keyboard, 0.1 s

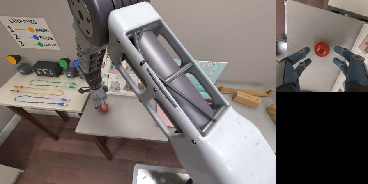R -209 619 432, 0 100 0, -16 0 99, 64, tips 18 -40 147, 18 41 147, -18 40 146, -18 -39 146. Base. Camera 703, 0 77 64, 100 0 0

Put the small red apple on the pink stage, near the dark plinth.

> f11
